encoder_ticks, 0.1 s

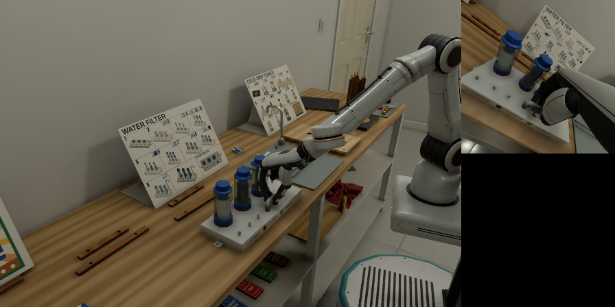R joints -45 15 110 -67 51 82, 561 336 857, 8 1 -100, 97 -24 7, 6, tips 20 54 176, 33 81 177, 9 80 177, -15 61 79, -31 59 72. Torso joints 386. Base. Camera 288 1327 1517, 35 -83 -44, -92 -39 0
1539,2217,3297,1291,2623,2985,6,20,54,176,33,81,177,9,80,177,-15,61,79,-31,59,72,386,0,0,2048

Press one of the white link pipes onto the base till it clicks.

1540,2226,3303,1286,2616,3000,0,25,89,161,30,65,171,8,63,170,-15,61,79,-30,59,73,386,0,0,2048
